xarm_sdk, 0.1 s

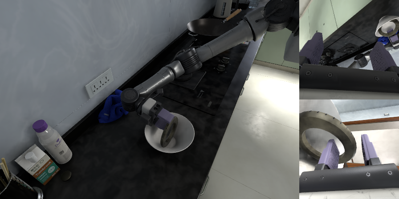R 539 -439 126, 0 98 -19, 0 19 98, 46. L 450 -16 266, -6 -45 -89, 63 -71 32, 94. Base. Camera 901 -256 630, -59 -42 -69, -54 84 -5
right.set_servo_cartesian([539.1, -439.1, 126.5, 101.1, -0.1, 180.0])
right.set_gripper_position(417)
left.set_servo_cartesian([450.1, -15.9, 266.0, 160.3, 19.0, 34.9])
left.set_gripper_position(850)
base.move(0.0, 0.0, 0.0)

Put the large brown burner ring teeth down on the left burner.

right.set_servo_cartesian([539.0, -438.1, 126.4, 101.0, -0.1, 179.9])
left.set_servo_cartesian([450.1, -16.0, 266.0, 160.3, 19.0, 34.9])
